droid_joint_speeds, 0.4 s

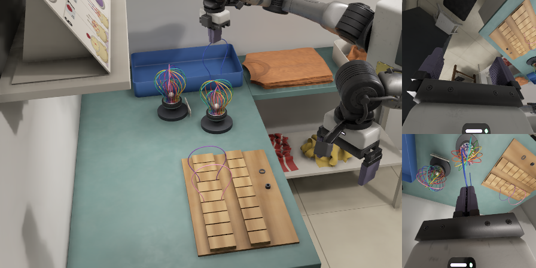R joints 132 101 -111 108 -91 112 1, 319 -595 1195, 0 0 -100, -13 99 0, 1. L joints 117 28 -104 67 112 -99 38, 620 212 1328, 0 0 -100, 0 -100 0, 94. Torso joints 427. Base. Camera 1278 666 1976, -46 -65 -60, -80 59 -3

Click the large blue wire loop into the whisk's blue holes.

[-0.15, 0.01, 0.16, -0.03, 0.02, 0.01, 0.03, 1.00, 0.01, -0.01, 0.00, -0.01, 0.00, -0.01, -0.01, 0.00, -0.007, 0.000, 0.000, 0.000]
